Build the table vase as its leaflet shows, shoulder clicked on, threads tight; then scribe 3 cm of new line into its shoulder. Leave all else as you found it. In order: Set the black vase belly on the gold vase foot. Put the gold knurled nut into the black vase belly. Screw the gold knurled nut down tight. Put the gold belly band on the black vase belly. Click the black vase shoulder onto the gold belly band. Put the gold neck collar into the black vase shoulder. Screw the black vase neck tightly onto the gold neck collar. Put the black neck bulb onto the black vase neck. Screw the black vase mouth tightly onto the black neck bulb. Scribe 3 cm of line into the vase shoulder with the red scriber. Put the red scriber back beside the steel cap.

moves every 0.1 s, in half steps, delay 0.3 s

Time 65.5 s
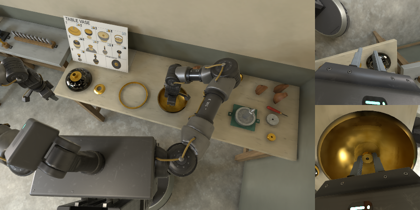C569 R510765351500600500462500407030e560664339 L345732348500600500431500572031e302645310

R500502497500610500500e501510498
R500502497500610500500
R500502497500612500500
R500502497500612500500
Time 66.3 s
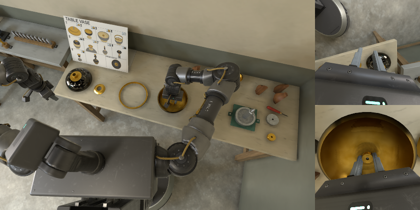C569 R510765352500600500405500530030e562669338 L345732348500600500431500572031e302645310

R500502497500612500500e501508498
R498502499500610500500e499496502
R498502499500612500500e498490503
R498502499500612500500
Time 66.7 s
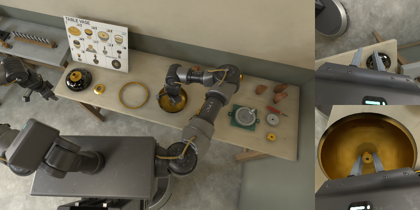C569 R510765351500600500455500589030e563671337 L345732348500600500431500572031e302645310

R498502499500610500500
R498502499502610501500e502510497
R498502499502610501500e501504498
R498502499500612500500e498488503
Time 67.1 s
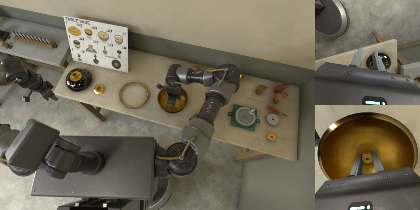C569 R510765351500600500541500591030e563671337 L345732348500600500431500572031e302645310

R498502499500612500500
R498502499500604500500
R498502499500566500500
R498502499500526500500
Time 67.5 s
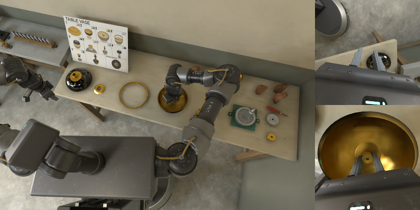C569 R510765351500600500590500544030e563671337 L345732348500600500431500572031e302645310

hold
hold
R500502500500500500513
hold
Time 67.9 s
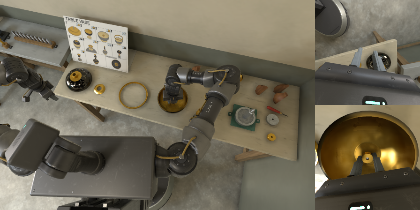C569 R510765351500600500600500505030e563672337 L345732348500600500431500572031e302645310

hold
hold
R500500500500492500500e495492504
R500500500500454500500
R500500500500414500500
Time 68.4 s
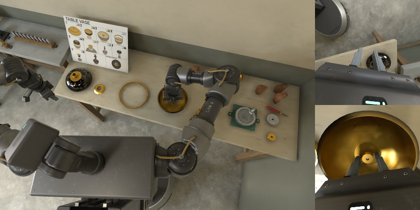C569 R510765351500600500600500505043e563672337 L345732348500600500431500572031e302645310

R500500500500392500500
R500500500500386500500e498488503
R500498500500388500500
R500498500500388500500
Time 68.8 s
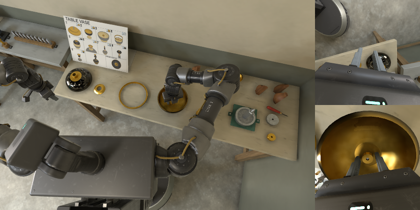C569 R510766351500600500594500535043e563671337 L345732348500600500431500572031e302645310

R498498499500386500500e494482505
R501500498500386500500
R501500498500386500500
R501500498500386500500
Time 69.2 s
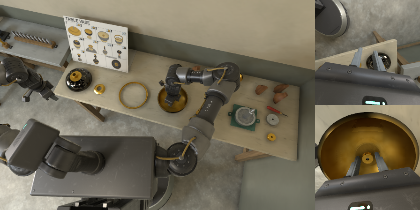C569 R510765351500600500541500591043e562668338 L345732348500600500431500572031e302645310

R500500500500388500500e491486506
R500500500500388500500
R500500500500388500500
R500498500500388500500
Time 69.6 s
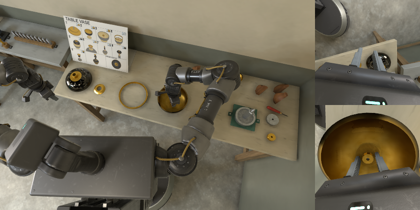C569 R510765351500600500461500592043e561666338 L345732348500600500431500572031e302645310

R500500500500386500500e494484505
R500500500500388500500
R500500500500388500500
R500500500500388500500e492488504
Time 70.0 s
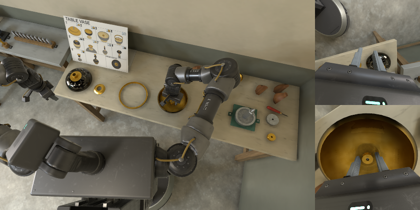C569 R510765351500600500407500536043e560663339 L345732348500600500431500572031e302645310

R500500500500386500500e499494502
R500500500500388500500e507506498
R501500498500386500500
R501502498500388500500
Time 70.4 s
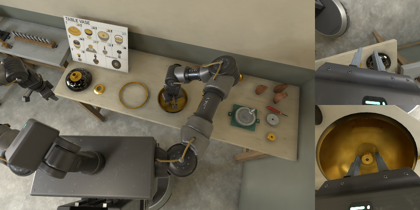C569 R510765351500600500409500458043e558660340 L345732348500600500431500572031e302645310

R499498502500386500500
R499500502500386500500e503504500
R500500500500386500500
R501500498500390500500
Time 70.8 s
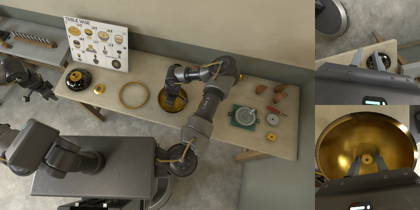C569 R510766351501600500467500405043e558661340 L345732348500600500431500572031e302645310

R500500500500388500500
R500500500500394500500
R500500500500432500500
hold
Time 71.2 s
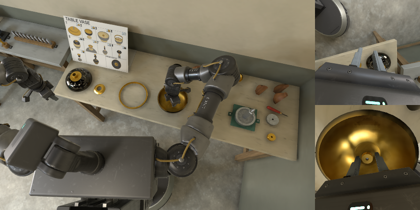C569 R510765351500600501546500411043e558660340 L345732348500600500431500572031e302644310

R500500500500496500500
R501500498500500500460
R500500500500500500460
R500498500500500500461
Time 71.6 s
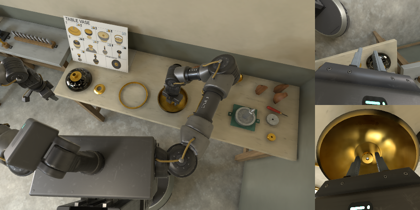C569 R510766351500600501583500444043e558659341 L345732348500600500431500572031e302644310

hold
R502498501500508500500
R500500500500546500500
R500500500500588500500e503504500 Le500502500
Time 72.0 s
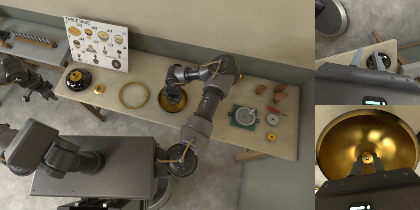C569 R510766351500600501583500445030e558659341 L345732348500600500431500572031e302644310

R502500501500608500500
R502500501500612500500
R503500500500614500500
R501500498500614500500
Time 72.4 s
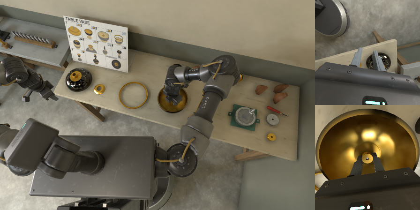C569 R510766351500600500554500416030e558660340 L345732348500600500431500572031e302645310

R501500498500614500500e504510498
R501500498500616500500
R501500498500614500500
R501500498500614500500
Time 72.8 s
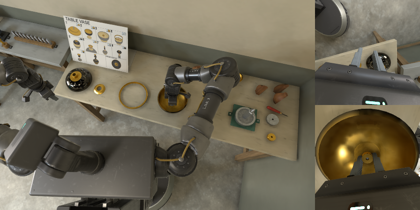C569 R510766351500600500487500401030e559663340 L345732348500600500431500572031e302645310

R501500496500612500500e505512496
R501500496500612500500
R500500497500614500500
R500500497500614500500e505512496
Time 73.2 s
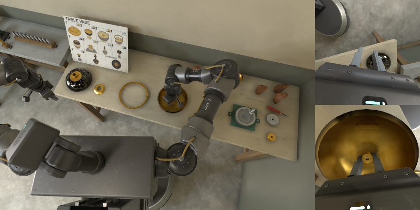C569 R510766352500600500419500442030e561666339 L344732348500600500431500572031e302645310

R500500497500614500500
R498500496500614500500
R498500496500614500500e501508498
R497500498500612500500
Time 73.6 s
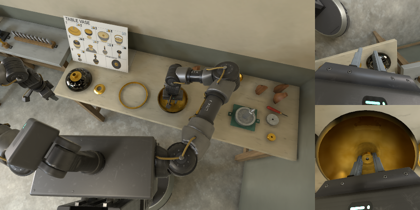C569 R510766352500600500402500519030e562668338 L345732348500600500431500572031e302645310

R497500498500614500500
R497500498500614500500
R497500498500614500500e501508498
R496500499502614501500e498488503
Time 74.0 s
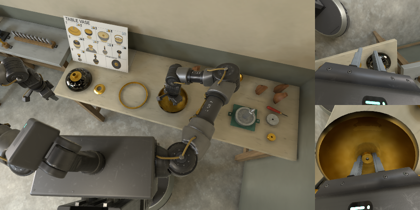C569 R510766351500600500445500584030e562670337 L345732348500600500431500572031e302645310

R496500499502614501500
R497500500500614500500
R497500500500612500500e501508498
R497500500502612501500
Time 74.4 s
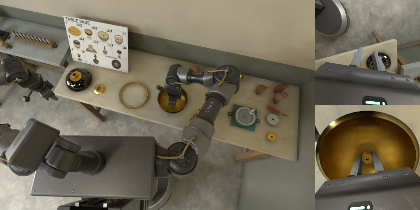C569 R510766351500600500534500594030e563671337 L345732348500600500431500572031e302645310

R497500500500614500500
R499500502500606500500e501508498
R499500502500568500500
R499500502500528500500
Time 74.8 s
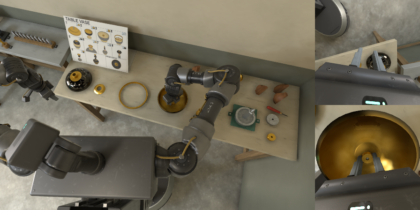C569 R510766351500600500591500541030e563673336 L345732348500600500431500572031e302645310

hold
hold
R499500502500500500513
hold
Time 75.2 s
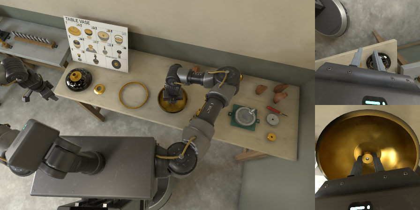C569 R510766351500600500600500501030e564673336 L345732348500600500431500572031e302645310

hold
hold
R500500500501492498500
R500500500500454500500
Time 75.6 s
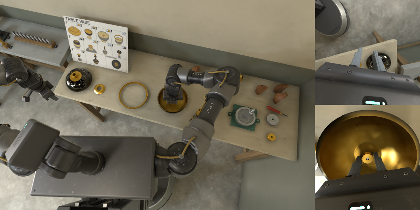C569 R510766351500600500600500500043e563673336 L345732348500600500431500572031e302645310

R500500500500412500500
R500498500500392500500
R500498500502386501500e498482503
R500500500500386500500
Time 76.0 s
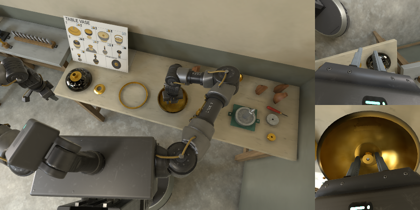C569 R510766351500600500598500521043e563673337 L345732348500600500431500572031e302645310

R501500498500386500500
R500500500500386500500
R500500500500388500500
R500500500500388500500e494486505
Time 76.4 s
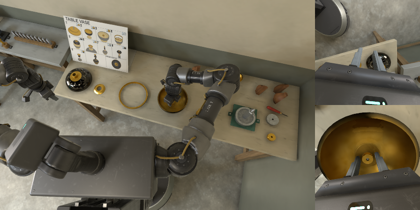C569 R510766351500600500552500585043e563671337 L345732348500600500431500572031e302645310

R501500498500386500500
R500498500500386500500
R500500500500388500500e498486503
R500500500500388500500
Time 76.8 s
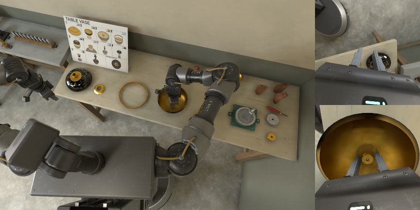C569 R510766351500600500474500597043e562669338 L345732348500600500431500572031e302645310

R501500498500386500500
R500498500500386500500e495484504
R500500500500386500500
R500500500500386500500
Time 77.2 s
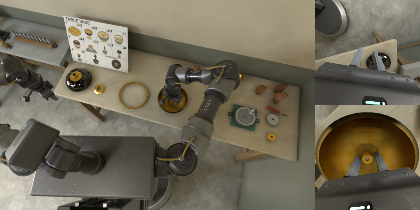C569 R510766351500600500413500548043e561666339 L345732348500600500431500572031e302645310

R500500500500386500500
R500498500500386500500e494484505
R500500500500388500500
R500500500499388502500
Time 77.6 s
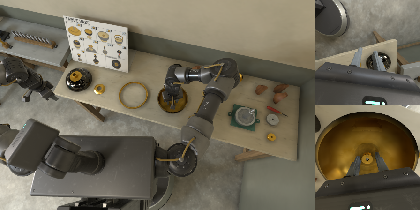C569 R510766351500600500405500469043e560664340 L345732348500600500431500572031e302645310

R500500500500386500500
R500500500500386500500e503502500
R501500498500386500500
R501500498500388500500
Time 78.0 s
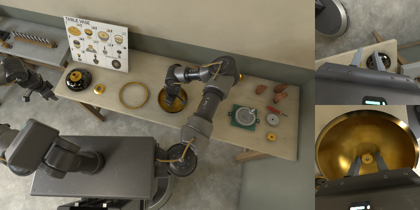C569 R510766351500600500465500406043e558661340 L345732348500600500431500572031e302645310

R500498500500388500500
R500500500500386500500
R500500500500394500500e492484504
R500500500500430500500
